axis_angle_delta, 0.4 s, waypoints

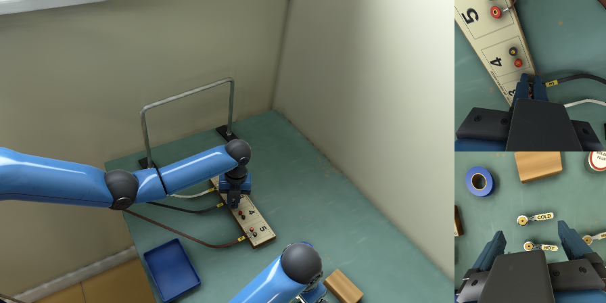R 596 -288 94, 29 -4 -96, -10 -100 1, 94. L 666 50 37, 0 0 -100, -75 66 0, 11. Camera 210 -399 888, 49 52 -70, 76 -64 5

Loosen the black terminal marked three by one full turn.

right position: 0.0 0.0 0.0
left position: 1.0 -0.2 0.0; rotation: 0.00 0.00 1.00 54.6; gripper: 0.0
